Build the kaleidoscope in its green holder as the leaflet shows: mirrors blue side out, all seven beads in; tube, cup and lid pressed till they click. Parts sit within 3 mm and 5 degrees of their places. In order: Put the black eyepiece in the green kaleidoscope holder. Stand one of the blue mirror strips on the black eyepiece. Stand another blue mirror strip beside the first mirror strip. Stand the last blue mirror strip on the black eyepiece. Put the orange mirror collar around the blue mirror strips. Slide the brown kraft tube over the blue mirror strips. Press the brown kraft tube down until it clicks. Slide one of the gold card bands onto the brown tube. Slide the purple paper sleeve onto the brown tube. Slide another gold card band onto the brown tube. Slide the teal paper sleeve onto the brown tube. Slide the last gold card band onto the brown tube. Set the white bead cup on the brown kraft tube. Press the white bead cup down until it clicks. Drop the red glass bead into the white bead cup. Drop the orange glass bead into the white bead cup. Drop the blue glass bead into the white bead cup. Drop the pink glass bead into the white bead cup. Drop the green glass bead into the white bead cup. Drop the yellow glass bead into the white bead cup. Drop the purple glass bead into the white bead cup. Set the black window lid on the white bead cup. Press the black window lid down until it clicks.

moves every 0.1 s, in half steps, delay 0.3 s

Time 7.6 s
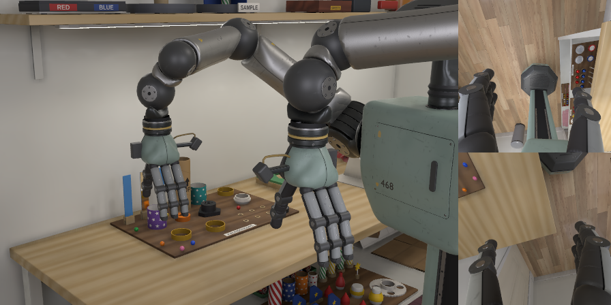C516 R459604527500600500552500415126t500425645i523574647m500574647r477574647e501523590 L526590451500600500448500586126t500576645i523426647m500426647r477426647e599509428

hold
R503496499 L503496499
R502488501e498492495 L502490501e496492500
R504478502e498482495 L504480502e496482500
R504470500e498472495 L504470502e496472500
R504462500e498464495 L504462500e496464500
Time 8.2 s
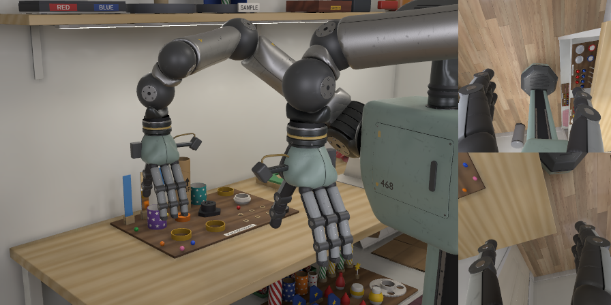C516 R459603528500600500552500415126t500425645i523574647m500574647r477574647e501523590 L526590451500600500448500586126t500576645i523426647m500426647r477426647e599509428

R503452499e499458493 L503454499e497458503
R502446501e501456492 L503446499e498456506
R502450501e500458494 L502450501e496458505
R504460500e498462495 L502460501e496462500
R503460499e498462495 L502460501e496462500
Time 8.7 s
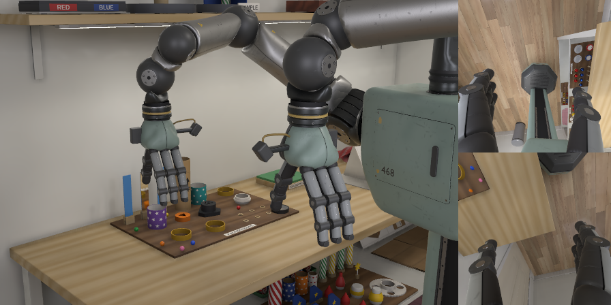C516 R459594528500600500552500415126t500425645i523574647m500574647r477574647e501514590 L526581451500600500448500586126t500576645i523426647m500426647r477426647e599500428

R503458499e499460493 L503458499e497462501
R503460499e498462495 L504460500e496462500
R504460502e498462495 L504460500e496462500
R504460502e498462495 L502460501e496462500
R503456499e498460495 L502458501e495460502
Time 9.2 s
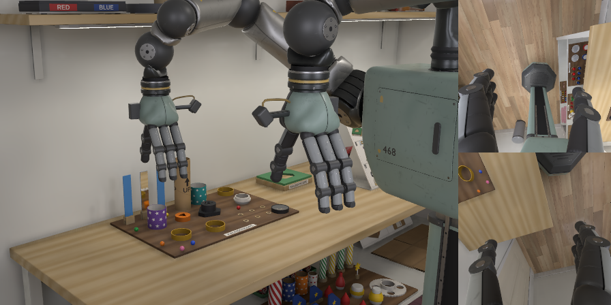C516 R459582528500600500552500415126t500425645i523574647m500574647r477574647e501503590 L526568451500600500448500586126t500576645i523426647m500426647r477426647e599489429

R503458499e498462495 L504460500e496462500
R503456499e498460495 L504458500e497460501
R504460502e498460495 L503460499e496460500
R504460502e498460495 L502460501e494460500
R503456499e498460495 L504456502e495460502
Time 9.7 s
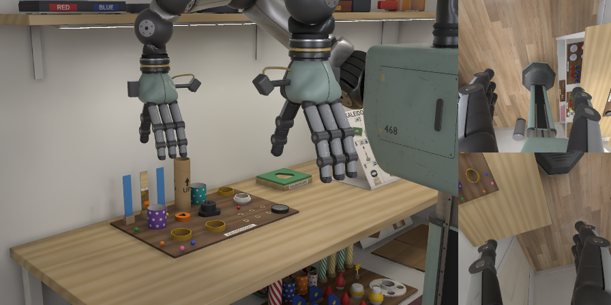C516 R459571528500600500552500415126t500425645i523574647m500574647r477574647e501492590 L526557451500600500448500586126t500576645i523426647m500426647r477426647e599477428

R503454499e499460493 L504454500e497460503
R504458500e499462493 L503458499e496462500
R504462502e498462495 L503464499e494464500
R502460501e498462495 L502462501e496462500
R503458499e498462495 L504458502e496460500
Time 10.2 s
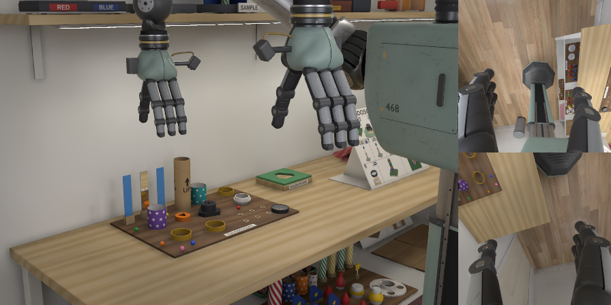C516 R459560528500600500552500415126t500425645i523574647m500574647r477574647e501480590 L526546451500600500448500586126t500576645i523426647m500426647r477426647e599466429

R504460500e498462495 L504458500e496462500
R504462502e498462495 L504464500e494464500
R504470500e495466496 L503472499e493466497
R503480499e493478495 L503480499e493476497
R502490501e496490494
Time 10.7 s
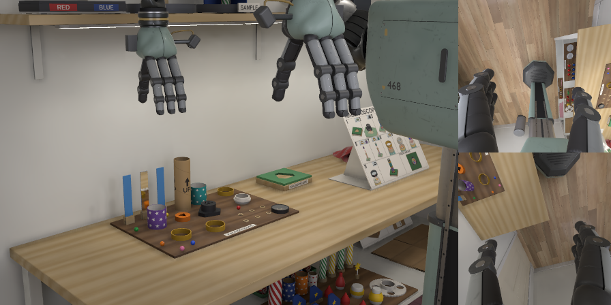C516 R459549528500600500552500415126t500425645i523574647m500574647r477574647e501469590 L526535451500600500448500586126t500576645i523426647m500426647r477426647e599455428

R502496501
hold
hold
hold
E499500
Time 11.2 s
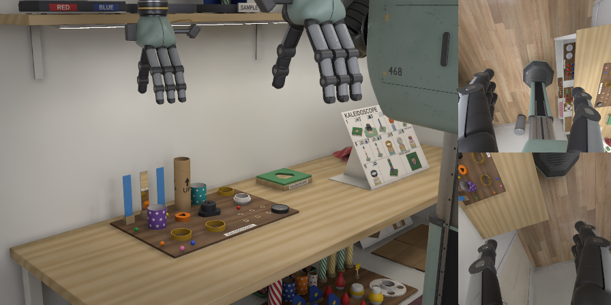C516 R459545528500600500552500415126t500425645i523574647m500574647r477574647e501464590 L526531451500600500448500586126t500576645i523426647m500426647r477426647e599450428

E486503
E459510
E427518
E404523
L504498501 E401524
E417520
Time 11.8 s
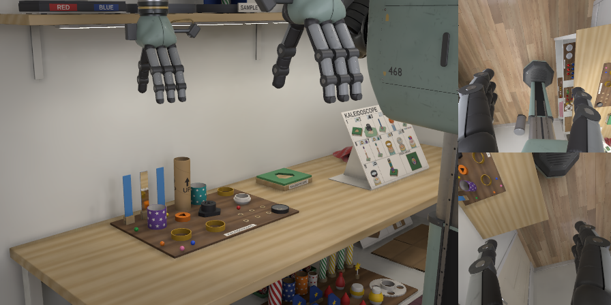C516 R459545528500600500552500415126t500425645i523574647m500574647r477574647e501464590 L526531451500600500448500586126t500576645i523426647m500426647r477426647e599450428

E449513
hold
hold
hold
hold
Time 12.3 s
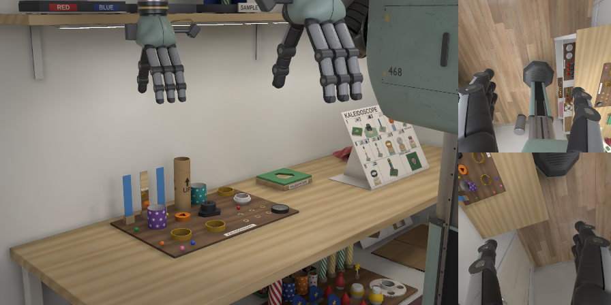C516 R459545528500600500552500415126t500425645i523574647m500574647r477574647e501464590 L526531451500600500448500586126t500576645i523426647m500426647r477426647e599450428

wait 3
Ri500506498r500506498
Ri500516492r500516492
Ri500516491r500516491
Ri500523485r500523485
Ri500516489r500516489
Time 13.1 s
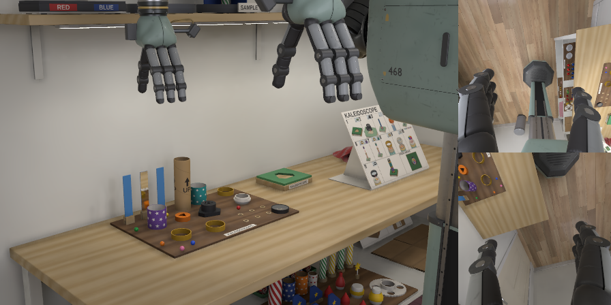C516 R459545528500600500552500415126t500425645i523577646m500574647r477577646e501464590 L526531451500600500448500586126t500576645i523426647m500426647r477426647e599450428

Ri500512491r500512491
Ri500504496r500504496
hold
Ri500501499r500501499
R499498492498500502500i500504496r500504496
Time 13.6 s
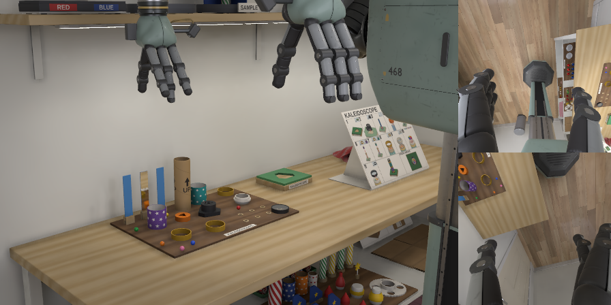C516 R459545528500600500552500415126t500424645i523602630m500574647r477602630e501464590 L526531451500600500448500586126t500576645i523426647m500426647r477426647e599450428

R490498477495502505500i500504496r500504496
R477500455489504508500
R465500431484506513500i500504497r500504497
R453498408478510516500e475530467
R446496389470512517500i500503497r500503497e470540464
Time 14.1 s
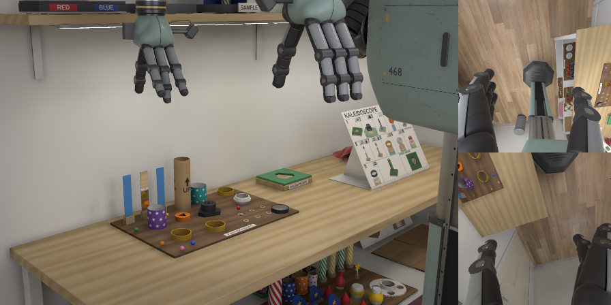C516 R457545524497600497551499414126t500424645i523600631m500574647r477600631e500464589 L526531451500600500448500586126t500576645i523426647m500426647r477426647e599450428

R438492374462518518500i500501499r500501499e470544462
R432484361454524517500e470550460
R427476357448530514500e467560459
R421470358441536511500e467568457
R413466370438544506500e471574456
